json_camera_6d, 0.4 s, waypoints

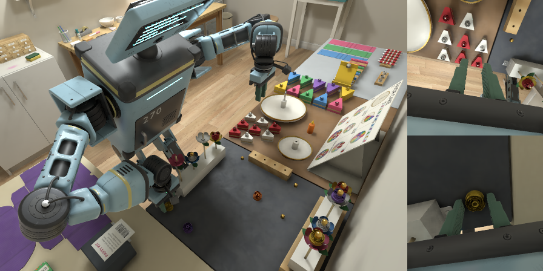R -131 256 903, 7 73 68, -65 55 -53, 39. L 228 -159 978, 7 72 69, -64 56 -52, 24. Base. Camera 819, -7 -73 -68
{"right": {"position": [-0.131, 0.256, 0.903], "rotation": [0.760, 0.403, -0.510, -0.646, 0.553, -0.526], "gripper": 0.039}, "left": {"position": [0.228, -0.159, 0.978], "rotation": [0.761, 0.407, -0.505, -0.644, 0.564, -0.516], "gripper": 0.024}, "base": [0.000, 0.000, 0.000]}

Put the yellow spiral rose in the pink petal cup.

{"right": {"position": [-0.131, 0.258, 0.905], "rotation": [0.764, 0.399, -0.507, -0.641, 0.556, -0.529], "gripper": 0.030}, "left": {"position": [0.228, -0.159, 0.977], "rotation": [0.761, 0.407, -0.505, -0.644, 0.564, -0.516], "gripper": 0.024}, "base": [0.000, 0.000, 0.000]}
